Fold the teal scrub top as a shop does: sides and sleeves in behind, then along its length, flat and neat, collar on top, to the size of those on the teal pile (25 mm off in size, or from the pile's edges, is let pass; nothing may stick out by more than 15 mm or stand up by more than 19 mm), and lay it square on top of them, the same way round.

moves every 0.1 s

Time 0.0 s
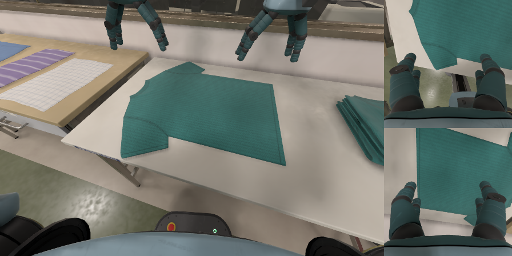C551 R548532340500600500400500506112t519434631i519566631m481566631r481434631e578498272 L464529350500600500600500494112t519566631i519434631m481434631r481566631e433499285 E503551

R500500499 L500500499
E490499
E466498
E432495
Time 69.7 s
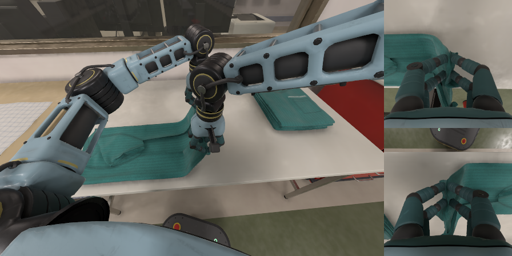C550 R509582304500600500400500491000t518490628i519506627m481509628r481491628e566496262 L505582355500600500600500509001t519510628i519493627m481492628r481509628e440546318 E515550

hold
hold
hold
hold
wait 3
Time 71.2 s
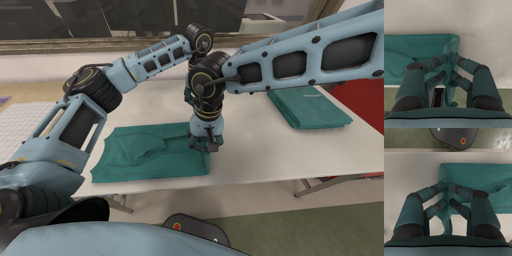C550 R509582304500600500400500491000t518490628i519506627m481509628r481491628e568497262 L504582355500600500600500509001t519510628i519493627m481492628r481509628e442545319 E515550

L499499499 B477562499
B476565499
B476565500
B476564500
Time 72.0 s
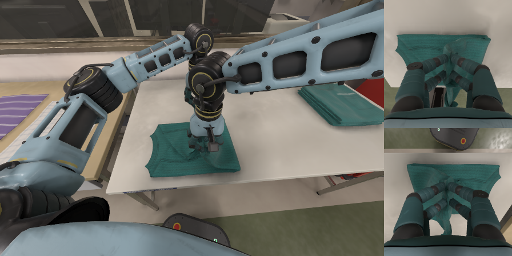C550 R509582304500600500400500491000t518490628i519506627m481509628r481491628e566497262 L504582355500600500600500509001t519510628i519493627m481492628r481509628e440545319 E515550

B488534500
B491525500
R502499498 B494514500
hold
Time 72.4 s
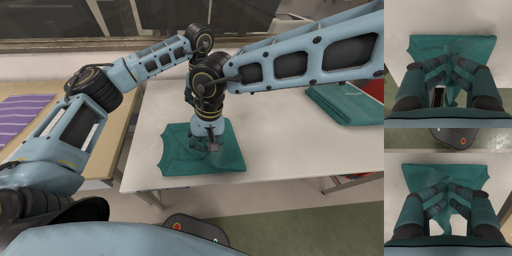C550 R510582304500600500400500491000t518490628i519506627m481509628r481491628e567497262 L505582355500600500600500509001t519510628i519493627m481492628r481509628e441545318 E515550

hold
hold
hold
hold
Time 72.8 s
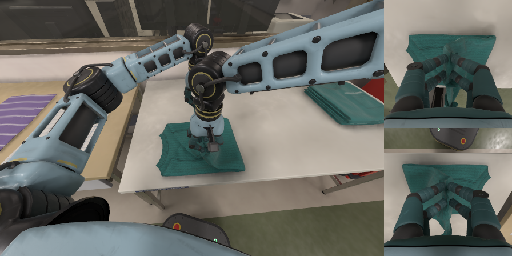C550 R509582304500600500400500491000t518490628i519506627m481509628r481491628e565496262 L504582355500600500600500509001t519510628i519493627m481492628r481509628e439545318 E515550

hold
hold
hold
hold
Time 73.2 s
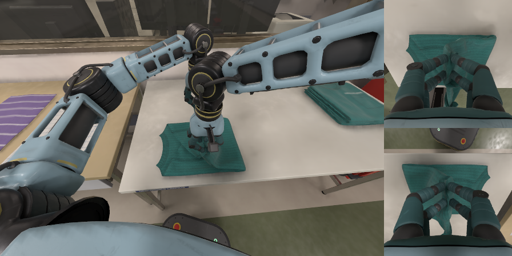C550 R509582304500600500400500491000t518490628i519506627m481509628r481491628e565496262 L504582355500600500600500509001t519510628i519493627m481492628r481509628e439545318 E515550

hold
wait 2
Re505505505
Re516516515
Re526529524
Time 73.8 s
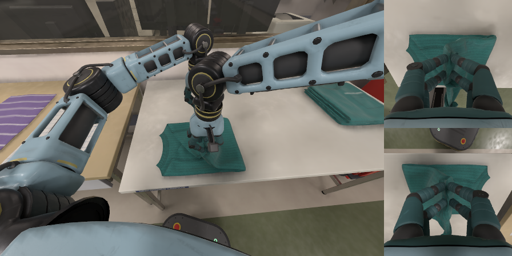C550 R509582303500600500400500491000t518490628i519506627m481509628r481491628e567498263 L504582355500600500600500509001t519510628i519493627m481492628r481509628e439545318 E515550

Re532540530
Re531547532
Re528553531
Re523557529
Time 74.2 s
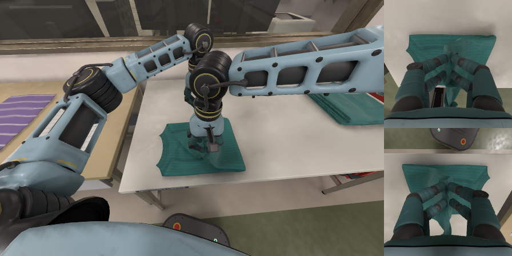C550 R509582303500600500400500491000t518490628i519506627m481509628r481491628e577511273 L504582355500600500600500509001t519510628i519493627m481492628r481509628e439545318 E515550

R500500499e517561527
Re511564524
R499501499e504560520 L499500499
R496505499e497543514 L496504498500500499500
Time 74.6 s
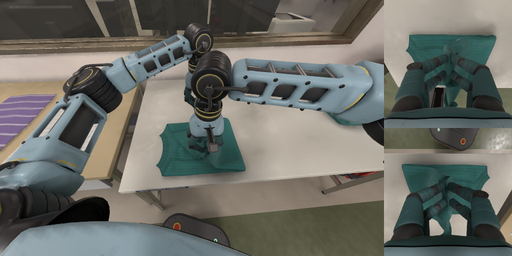C550 R509582303500600500400500491000t518490628i519506627m481509628r481491628e581531281 L504582355500600500600500509001t519510628i519493627m481492628r481509628e439545318 E515550

R492508499500500499500e492524509 L492508498500500498500
R488512498500500498500e487512507 L488512498500500497500
R486514498501500498500 L485514498500500497500
R484517498501500498500 L483516498500500496500
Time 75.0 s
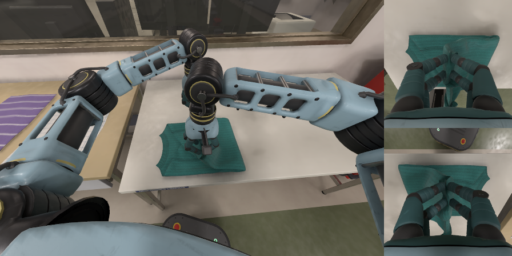C550 R506585303501600500400501491000t518490628i519506627m481509628r481491628e578537283 L501586354503600500600497509001t519510628i519493627m481492628r481510628e434548318 E515550

R483519497501500498500 L482518498500500496500
R481520497500500498500 L481520498500500496500
R480521497501500498500 L480521498501500495500
R479522498501500498500 L479522498501500495500
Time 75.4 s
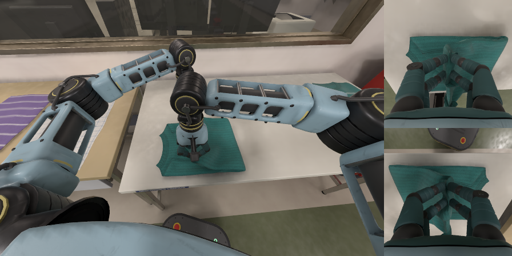C550 R500592303504600500400504491000t518490628i519506627m481509628r481491628e572539285 L495592354507600501599493509001t519511628i519493627m481492628r481510628e426552316 E515550

R479523497501500497500 L479522498501500495500r500461469
R478523497 L479522498500500495500
R478523497500500498500 L478523498500500495500
R478523497501500498500 L478523498500500495500r500461468
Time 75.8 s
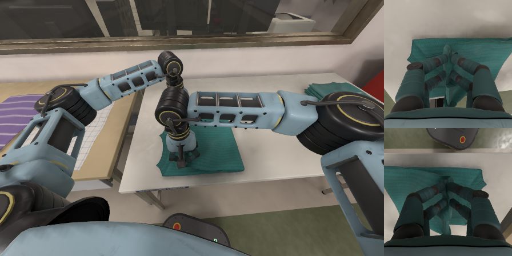C550 R493600302507600500401507491000t518490628i519506627m481509628r481491628e564542287 L488600354513599501599487509001t519511628i519493627m481492628r481510629e417556313 E515550

R479523497501500497500 L478523498500500495500
R479523497 L479522498500500495500
R480522498501500498500 L480522498501500495500
R481521498501500498500e476518500 L481521498501500495500
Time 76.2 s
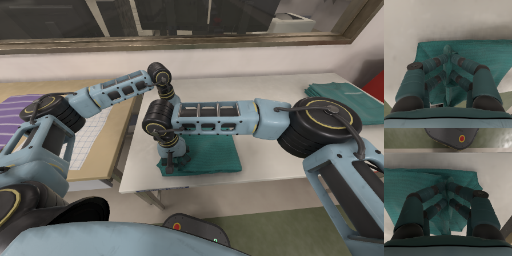C550 R486607302510599501401510491000t518490628i519506627m481509628r481491628e555545288 L481607354519598501598481509001t519511628i519493627m481492628r481510629e409559308 E515550

R482519498e477518499 L482520498501500496500
R483518497500500498500e478515498 L483518498500500496500
R484517497 L484516498500500497500
R486514498501500499500 L486514498500500497500t500473483
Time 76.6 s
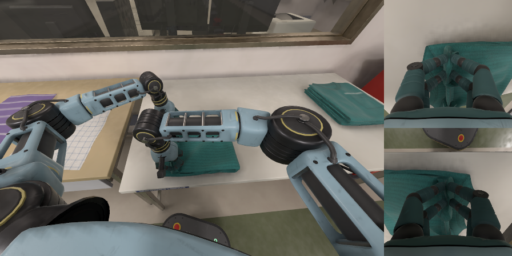C550 R480613302513599501401513491000t518490628i519506627m481509628r481491628e548550287 L476613353523597502597477509001t519511628i519493627m481492628r481510629e404561304 E515550

R489511498501500499500 L489511499
R494507498 L493507499500500498500
L497503499
hold
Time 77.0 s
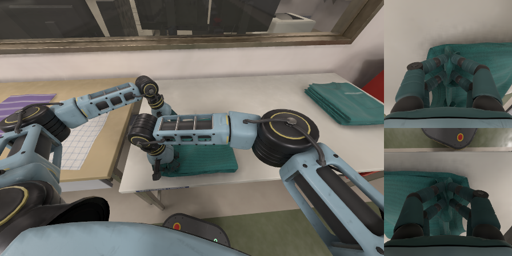C550 R477616302514599501401514491000t518490628i519506627m481509628r481491628e544551286 L473616354526597502596474509001t519511628i519493627m481492628r481510629e401561302 E515550

R500500499
hold
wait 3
R501499499500500502500 L501499499500500502500
R501499499500500503500t500524485i500467474m500464472r500537471 L501499499500500505500t500475485i500533474m500535472r500463471
